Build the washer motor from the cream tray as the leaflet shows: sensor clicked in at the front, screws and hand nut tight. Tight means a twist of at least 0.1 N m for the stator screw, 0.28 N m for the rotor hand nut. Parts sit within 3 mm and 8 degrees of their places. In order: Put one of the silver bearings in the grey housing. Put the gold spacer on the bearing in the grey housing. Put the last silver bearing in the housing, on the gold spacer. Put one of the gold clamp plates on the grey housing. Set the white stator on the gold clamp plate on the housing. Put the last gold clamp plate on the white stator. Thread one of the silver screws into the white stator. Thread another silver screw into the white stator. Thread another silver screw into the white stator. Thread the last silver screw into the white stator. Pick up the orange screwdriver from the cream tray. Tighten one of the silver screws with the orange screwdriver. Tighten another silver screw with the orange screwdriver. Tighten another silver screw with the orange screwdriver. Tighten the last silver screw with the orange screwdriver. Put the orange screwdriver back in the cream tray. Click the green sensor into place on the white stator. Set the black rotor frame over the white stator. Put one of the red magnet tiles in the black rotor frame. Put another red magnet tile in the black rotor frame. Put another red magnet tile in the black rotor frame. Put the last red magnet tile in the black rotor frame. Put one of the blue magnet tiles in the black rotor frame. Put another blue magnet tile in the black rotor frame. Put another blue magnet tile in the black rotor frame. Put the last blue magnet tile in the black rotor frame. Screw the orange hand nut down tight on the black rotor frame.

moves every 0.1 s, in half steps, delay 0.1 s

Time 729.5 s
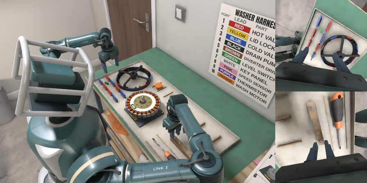C542 R530706396500600500416500446024e540642322 L450684504500600500568500573080e376639491

R499514502500500500500
hold
hold
R500500500500500500477
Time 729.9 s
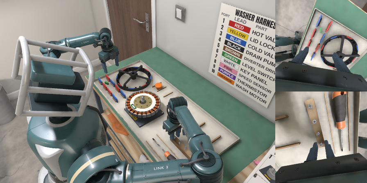C542 R530710396500600500416500446024e540644323 L450684504500600500568500573080e376639491

hold
hold
hold
hold
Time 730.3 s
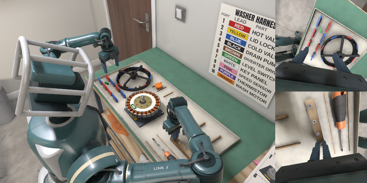C542 R530710396500600500416500446010e540644323 L450684504500600500568500573080e376639491

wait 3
R500480500
R499458502500498500500
R494432508500488500500e494464504
R490420518500472500500e491458516
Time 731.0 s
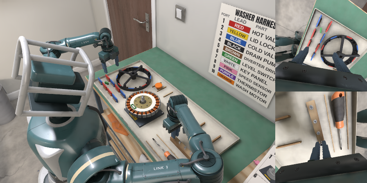C542 R530705396500600500416500446010e540642323 L450684504500600500568500573080e376639491

R480428537500442500500
R469450557500416500500
R464472565500402500500
R460486568500396500500
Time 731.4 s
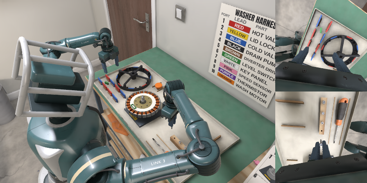C542 R526691404500600500443500418010e538636330 L450684504500600500568500573080e376640491

R462490569502394501500e485500572
R462490569502394501500
R462488569503394499500
R462490569503394499500
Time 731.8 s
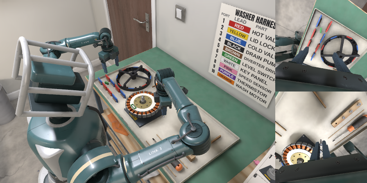C542 R518688418500600499517499401010e535636346 L450684504500600500568500573080e376640491

R463490567502396501500
R463490567502396501500
R465490561503406499500
R470490555503416499500
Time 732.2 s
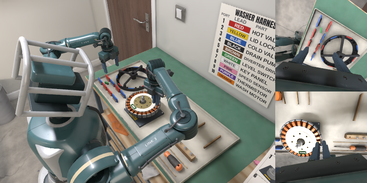C542 R510686433500600500581500441010e529638361 L450684504500600500568500573080e376640491

R477492544501430498500
R481496535500444500500
R486504522500464500500
R493508512502480501500
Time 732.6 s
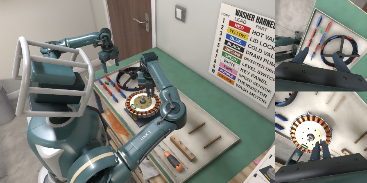C542 R505684443500600499599500489010e522639371 L450684504500600500568500573080e376640491

R498508506
R499502502500498500500
R500500500
hold
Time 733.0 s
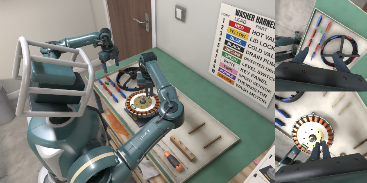C542 R504685444500600500600500499010e521639372 L450684504500600500568500573080e376640491

hold
R502506501
R504510502
R504512502
R502510501
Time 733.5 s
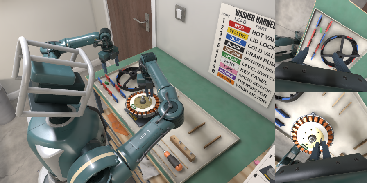C542 R504686444500600500600500499010e521640372 L450684504500600500568500573080e376640491

R502510501
R500510500
R500508500
R500506500
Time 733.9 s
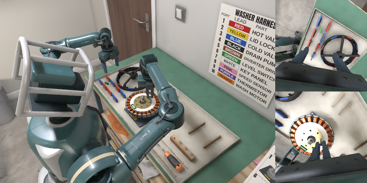C542 R504689445500600500600500499010e521641372 L450684504500600500568500573080e376640491

R500504500
R500504500
R500504500
R500506500
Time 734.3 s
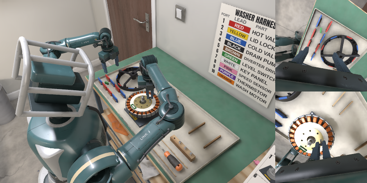C542 R505690445500600500600500499010e521642372 L450684504500600500568500573080e376640491

R500508500
R500508500
R500510500
R500510500
